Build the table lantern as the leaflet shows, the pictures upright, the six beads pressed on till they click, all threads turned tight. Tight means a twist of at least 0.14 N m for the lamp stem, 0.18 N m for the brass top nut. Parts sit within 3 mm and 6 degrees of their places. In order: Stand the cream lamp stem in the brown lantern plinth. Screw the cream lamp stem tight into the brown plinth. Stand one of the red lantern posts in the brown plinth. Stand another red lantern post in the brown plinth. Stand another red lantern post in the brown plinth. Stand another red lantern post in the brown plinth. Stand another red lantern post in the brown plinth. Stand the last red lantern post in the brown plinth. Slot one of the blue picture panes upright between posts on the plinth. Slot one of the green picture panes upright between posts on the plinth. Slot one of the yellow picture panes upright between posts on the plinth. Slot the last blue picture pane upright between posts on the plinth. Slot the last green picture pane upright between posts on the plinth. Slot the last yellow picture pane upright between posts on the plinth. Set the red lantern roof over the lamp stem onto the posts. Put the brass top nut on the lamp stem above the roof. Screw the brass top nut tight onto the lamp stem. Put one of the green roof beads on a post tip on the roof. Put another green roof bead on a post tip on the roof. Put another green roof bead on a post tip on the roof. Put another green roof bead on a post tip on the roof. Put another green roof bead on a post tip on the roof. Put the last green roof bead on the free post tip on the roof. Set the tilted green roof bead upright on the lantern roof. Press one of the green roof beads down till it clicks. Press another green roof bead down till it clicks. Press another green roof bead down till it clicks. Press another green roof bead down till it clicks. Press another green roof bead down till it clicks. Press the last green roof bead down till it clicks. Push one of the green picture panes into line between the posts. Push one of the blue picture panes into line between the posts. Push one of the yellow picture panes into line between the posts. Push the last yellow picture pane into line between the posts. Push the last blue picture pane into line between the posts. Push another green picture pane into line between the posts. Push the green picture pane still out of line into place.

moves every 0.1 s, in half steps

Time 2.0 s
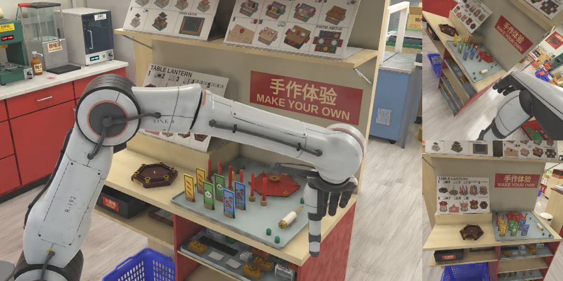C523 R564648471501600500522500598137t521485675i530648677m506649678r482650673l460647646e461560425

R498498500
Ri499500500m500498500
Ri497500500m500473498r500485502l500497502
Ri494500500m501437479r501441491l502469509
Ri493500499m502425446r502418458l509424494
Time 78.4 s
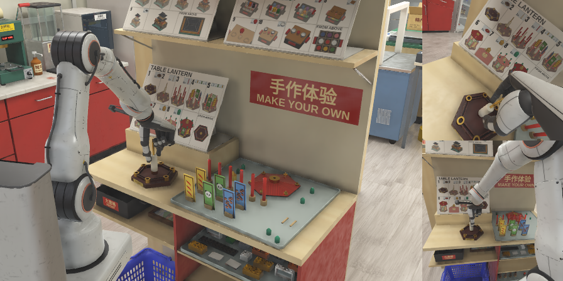C523 R446680641496600502545500589023t521536677i521598678m509562605r486557594l470555585e419558525

R502498500502476502500
R502498500502478502500
R502496498502478502500
R500498498502478502500
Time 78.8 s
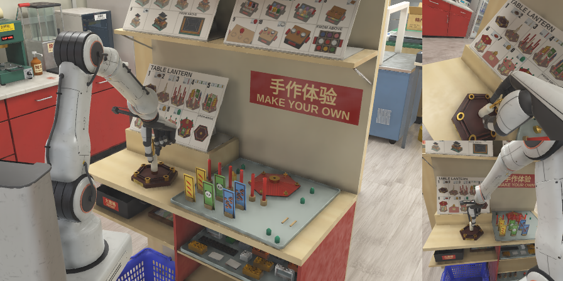C523 R447680641495600501529500596023t521536677i521598678m509562605r486557594l470555585e421558525

R500498500502476502500
R500498500500474502500
R500496500500472500500
R500498500502466500500
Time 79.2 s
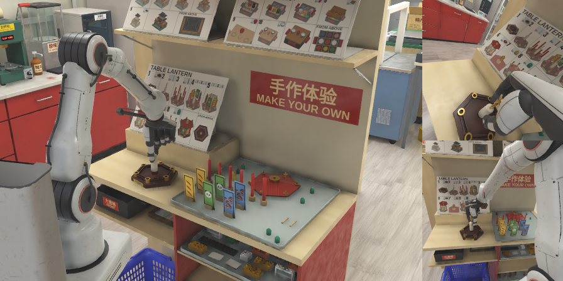C523 R447680641495600500508500600023t521536677i521598678m509562605r486557594l470555585e423559526

R500498498502458502500
R500498500502450502500
R500498500502442502500
R500498500500432502500
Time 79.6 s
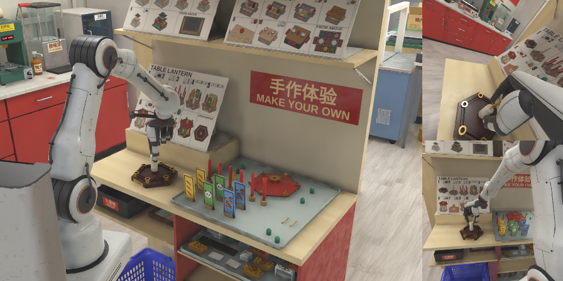C523 R447680642496600499468500595023t521536677i521598678m509562605r486557594l470555585e428562531

R500498500500422502500
R500498500500414502500
R500500498499412504500
R500500498497412504500
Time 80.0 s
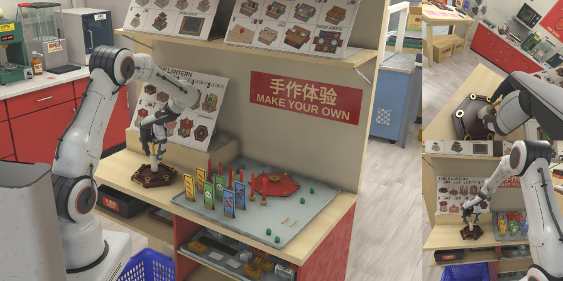C523 R446679642497600497417499556023t521536677i521598678m509562605r486557594l470555585e437571544

R500502498498416502500
R498500498496424501500
R499500496496442501500
R499502496496462499500
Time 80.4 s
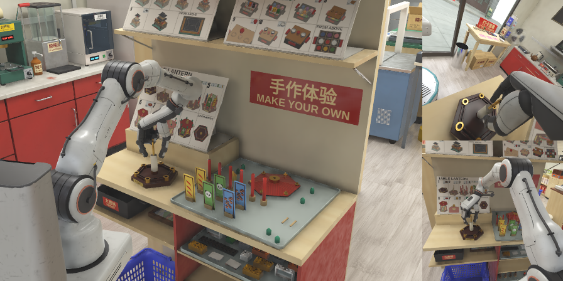C523 R446679642499600496400499508023t521536677i521598678m509562605r486557594l470555585e440584557

hold
hold
R500498498498500500500
R500498498t500505500i500495500
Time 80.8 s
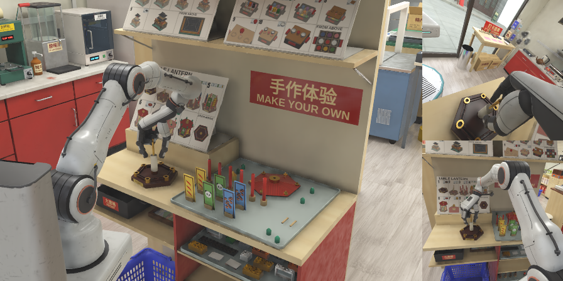C523 R446680642500600495400500504023t521536677i521597678m509562605r486557594l470555585e440586559

hold
Rt500505500i500494500
Rt500504500i500494500
Rt499504500i500494500
